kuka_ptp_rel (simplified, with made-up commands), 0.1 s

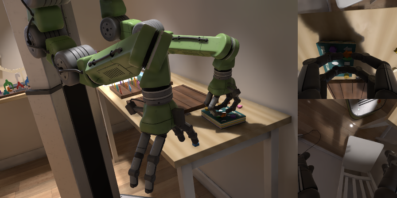R joints 27 -30 83 53 130 134 30, 415 -368 120, 0 0 -100, 29 96 0, 126, tips 19 -94 133, 18 94 134, -18 95 134, -18 -94 134. L joints -19 -7 73 18 32 -116 95, 478 94 33, -12 16 -98, -79 -61 0, 17, tips 19 16 131, 18 -17 130, -18 -5 130, -18 5 130. Torso joints 737. Base. Camera 593 -839 454, -36 87 -34, 93 33 -16

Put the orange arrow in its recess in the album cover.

L: PTP_REL {A1 -0.04, A2 0.33, A3 -1.35, A4 0.49, A5 -0.90, A6 1.13, A7 -2.48}
L: GRIP(1.8)
